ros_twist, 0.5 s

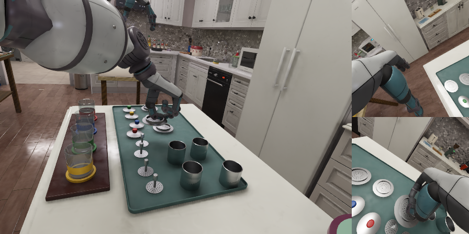R 816 -261 92, 1 0 -100, 100 -4 1, 0, tips 24 48 133, 28 65 135, 9 55 79. L 818 190 384, 0 0 -100, -100 0 0, 119, tips 22 14 152, 30 -130 154, 6 -130 154. Camera 607 -798 353, 39 83 -39, 92 -38 11

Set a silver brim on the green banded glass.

right_twist: {linear: {x: -0.216, y: 0.000, z: 0.059}, angular: {x: 0.00, y: 0.00, z: 0.00}}
right_gripper: {position: 0.000}
right_thumb: {thumb_x: 0.000, thumb_y: 0.000, thumb_z: 0.000}
right_index: {index_x: 0.000, index_y: 0.000, index_z: 0.000}
right_middle: {middle_x: 0.000, middle_y: 0.000, middle_z: 0.000}
left_twist: {linear: {x: 0.000, y: 0.000, z: 0.000}, angular: {x: 0.00, y: 0.00, z: 0.00}}
left_gripper: {position: 0.119}
left_thumb: {thumb_x: 0.000, thumb_y: 0.000, thumb_z: 0.000}
left_index: {index_x: 0.000, index_y: 0.000, index_z: 0.000}
left_middle: {middle_x: 0.000, middle_y: 0.000, middle_z: 0.000}
